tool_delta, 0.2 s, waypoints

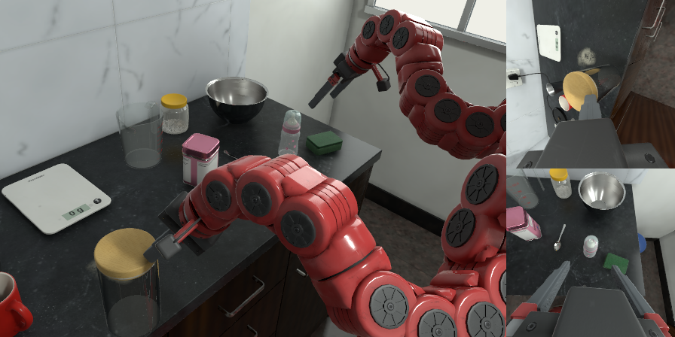R 223 514 1048, -35 87 35, 70 -1 72, 80. L -115 538 504, -54 81 24, 74 59 -33, 0. Camera 735, 5 58 81, 100 -8 0

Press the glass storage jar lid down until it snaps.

R500500500500499499500 L500488502500500501500
